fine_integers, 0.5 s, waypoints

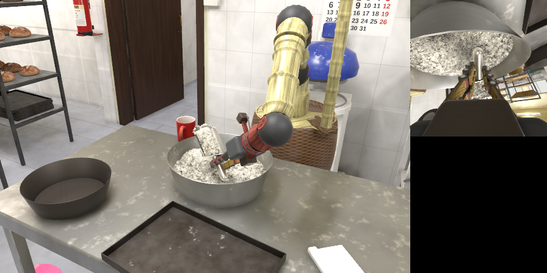R 514 413 1045, 26 -70 -67, 96 20 17, 18. Camera 808 1249 1550, -26 -87 -42, -96 29 -1
51411,41323,104478,15526,17661,-4950,1770

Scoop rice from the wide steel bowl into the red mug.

51340,42713,106742,16900,18823,-3260,0
